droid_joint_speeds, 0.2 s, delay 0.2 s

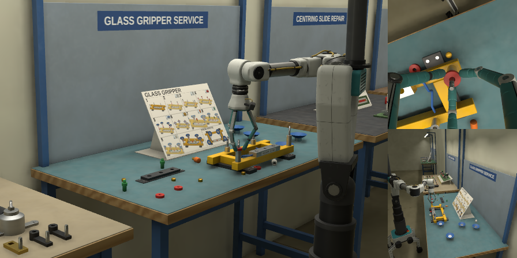R joints 88 76 -89 134 88 -89 36, 423 -325 101, 0 0 -100, 93 37 0, 27, tips 0 -20 199, 17 10 199, -18 10 199. Torso joints 380. Base. Camera -242 1658 618, 38 -90 -21, -92 -40 2

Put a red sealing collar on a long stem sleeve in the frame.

[0.00, 0.00, 0.00, 0.00, 0.00, 0.00, 0.00, 0.80, 0.000, -0.007, 0.000, 0.010, 0.008, 0.000, -0.007, 0.003, 0.000, 0.000, 0.000, 0.000, 0.00]
